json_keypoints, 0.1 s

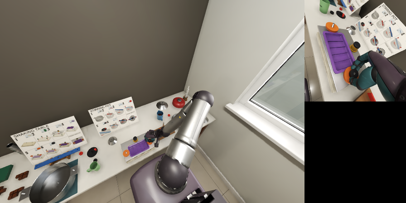R 370 -41 113, -1 4 -100, 76 65 2, 21, tips 13 27 124, 24 62 125, 6 65 125, -10 43 56, -22 41 51. Base. Camera 15 114 990, 63 -32 -71, -46 -89 0
{"arm": {"points": [371.2, -46.0, 233.1, 354.8, -54.7, 112.8, 385.9, -27.9, 113.6], "thumb": [13.3, 27.3, 124.2], "index": [23.6, 62.0, 124.8], "middle": [6.5, 64.7, 125.3], "ring": [-10.4, 42.8, 55.9], "little": [-21.9, 41.4, 51.0]}, "base": [0.0, 0.0, 0.000]}

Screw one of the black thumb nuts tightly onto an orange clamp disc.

{"arm": {"points": [371.0, -45.5, 233.1, 359.0, -46.8, 113.0, 384.2, -39.4, 113.3], "thumb": [16.6, 42.5, 120.5], "index": [22.8, 58.3, 123.4], "middle": [6.0, 58.0, 122.8], "ring": [-10.2, 42.7, 56.0], "little": [-21.1, 40.5, 51.5]}, "base": [0.0, 0.2, 0.000]}
